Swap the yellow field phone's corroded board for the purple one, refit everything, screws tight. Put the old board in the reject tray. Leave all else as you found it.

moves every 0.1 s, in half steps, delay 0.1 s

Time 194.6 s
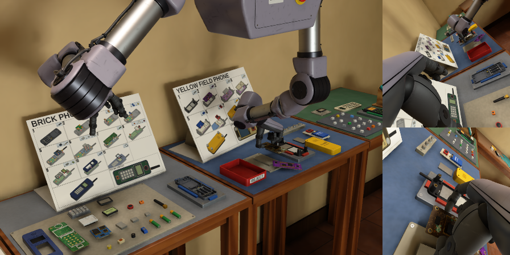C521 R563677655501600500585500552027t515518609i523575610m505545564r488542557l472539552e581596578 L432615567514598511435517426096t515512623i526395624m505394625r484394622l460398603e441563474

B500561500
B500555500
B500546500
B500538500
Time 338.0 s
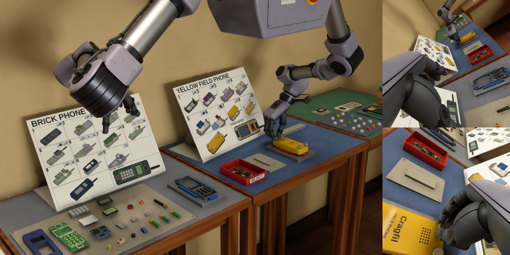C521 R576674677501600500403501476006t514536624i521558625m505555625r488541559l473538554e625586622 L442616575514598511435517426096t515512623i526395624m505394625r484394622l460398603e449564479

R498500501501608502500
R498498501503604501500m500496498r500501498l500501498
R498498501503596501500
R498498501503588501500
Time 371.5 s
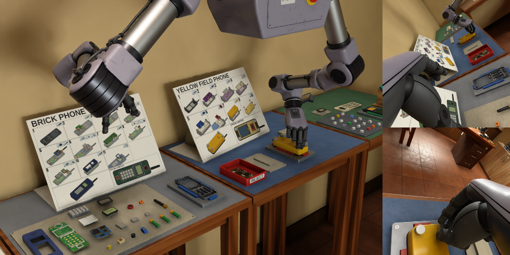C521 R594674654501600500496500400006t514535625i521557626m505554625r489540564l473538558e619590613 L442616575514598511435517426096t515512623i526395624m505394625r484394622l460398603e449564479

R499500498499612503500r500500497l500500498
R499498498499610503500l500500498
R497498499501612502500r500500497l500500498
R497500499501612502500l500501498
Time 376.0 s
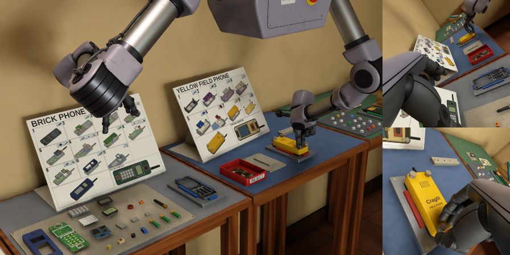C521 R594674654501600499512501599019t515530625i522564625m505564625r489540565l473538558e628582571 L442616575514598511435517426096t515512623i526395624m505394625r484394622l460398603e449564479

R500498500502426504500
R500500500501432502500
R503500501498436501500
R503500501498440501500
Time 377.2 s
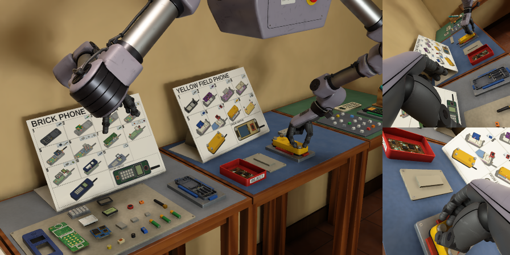C521 R595674654501600501400501508019t515530625i522564625m505564625r489540566l473538560e649570605 L442616575514598511435517426096t515512623i526395624m505394625r484394622l460398603e449564479

R501500502497388499500
R501500502497386499500
R501500502497384497500
R500500500498386496500
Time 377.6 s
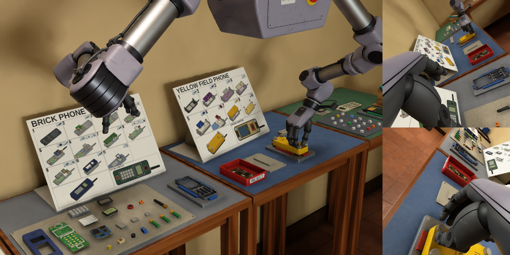C521 R595673654499600502428500431019t515530625i522564625m505564625r489540566l473538560e636580614 L442616575513599511435517426096t515512623i526395624m505394625r484394622l460398603e449564479

R500500500498384496500
R503502501498384496500
R501500502498384496500
R498498501499416494500
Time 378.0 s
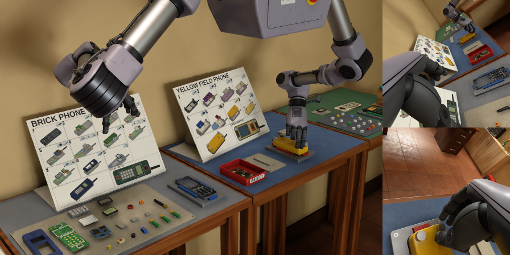C521 R595674654498600501505501400019t515530625i522564625m505564625r489540566l473538560e617592612 L442616575513599511435517426096t515512623i526395624m505394625r484394622l460398603e449564479

R497498499499460494500
R502500499
hold
Rt500501500
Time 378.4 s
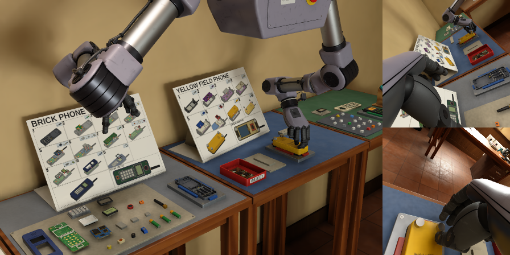C521 R595673654499600500533500405019t515530625i522564625m505564625r489540566l473538560e612594610 L442616575514599511435517426096t515512623i526395624m505394625r484394622l460398603e449564479

Rt500505500i500496500m500496500
R502502499t500506500i500495500m500495500
R501504497t500506500i500495500m500495500
R501506497t500502500i500495500m500495500
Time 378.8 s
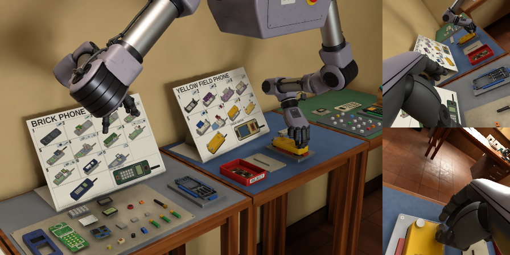C521 R595674654500600500532500405012t515534625i522561625m505561625r489540566l473538560e611594610 L442616575514599511435517426096t515512623i526395624m505394625r484394622l460398603e449564479

R501504497500502500500t500500499i500495500m500495500
R499502498500506500500i500500499m500495500
R499500498500510500500i500501499m500495500
R500500500500512500500t501505499i500497499m500499499
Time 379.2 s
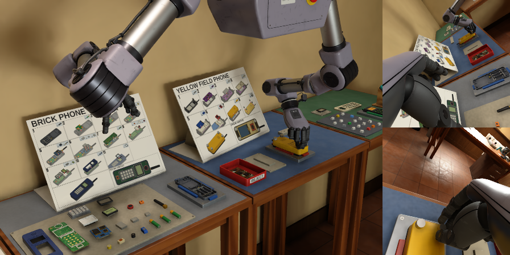C521 R595674654500600500530500405009t515533625i521557626m505555626r489540566l473538560e612594610 L442616575514599511435517426096t515512623i526395624m505394625r484394622l460398603e449564479

R500500500500518500500t501510498i499494499m500498498r500500499l500500499
R500500500500530500500r500500497l500500497
R500500500501554502500
R500500500501586502500t501510497m500497498r500500497
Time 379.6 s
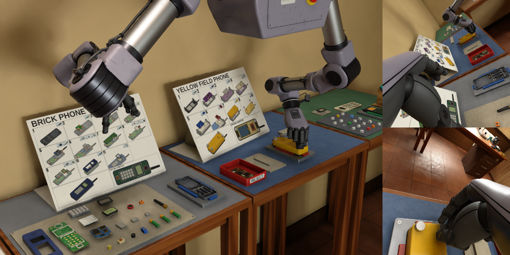C521 R595674654500600500510500401006t514534625i521557625m505554625r489541564l473538558e618591613 L442616575514598511435517426096t515512623i526395624m505394625r484394622l460398603e449564479

R500500500500604500500t502510497i499494498r500500497l500500498
R499500498499610503500t502511496i499493498m500496498l500500498
R499500498499612503500t503512496r500500497l500500498
R499498498501614502500l500500498
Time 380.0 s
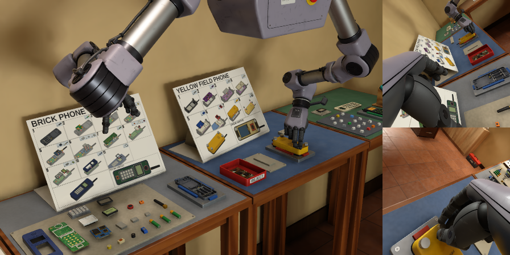C521 R595674654501600500439501421006t514535624i521557625m505554624r489541561l473538555e636580614 L442616575514598511435517426096t515512623i526395624m505394625r484394622l460398603e449564479

R497498499501610502500r500501497l500501498
R500500500501608502500l500501498
R500500500503606501500
R500500500503600501500m500497499r500501498l500501498
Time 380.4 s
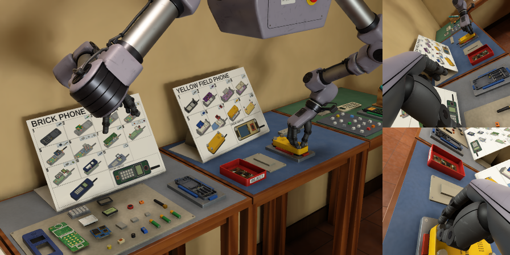C521 R595674654501600499400501491006t514535624i521557626m505554624r488541558l473538553e648571605 L442616575514598511435517426096t515512623i526395624m505394625r484394622l460398603e449564479

R500500500503592501500
R500500500503582501500
R497500499504572500500
R498500501504568500500i499492497r500501500l500501500
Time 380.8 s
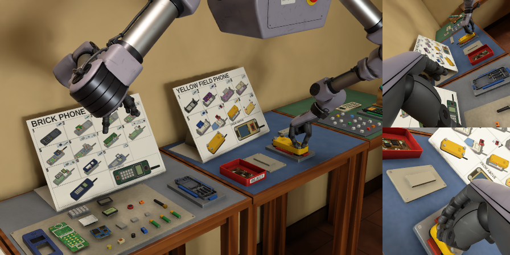C521 R595674654500600499412501548006t514535624i521557626m505554625r488542556l472539551e647572593 L442616575514598511435517426096t515512623i526395624m505394625r484394622l460398603e449564479

R500500500502564499500
R500500500502562499500
R498500501504558498500
R497500499502562499500
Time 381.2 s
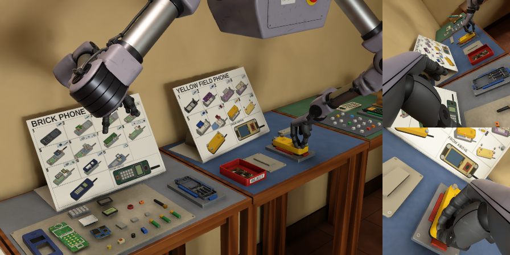C521 R595674654500600499450501587006t514535624i521557626m505554625r488543556l472540551e637577576 L442616575514599511435517426096t515512623i526395624m505394625r484394622l460398603e449564479

R498500501502576499500
R498500501502588499500
R498500501502598499500
R501500502500608500500
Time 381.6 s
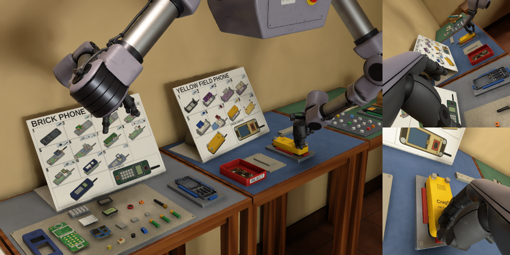C521 R595674654500600500506500600006t514535624i521557626m505554625r488543556l472540551e626583570 L442616575514599511435517426096t515512623i526395624m505394625r484394622l460398603e449564479

R501500502500612500500
R501500502500610500500
R500500500500608500500
R500500500499610498500
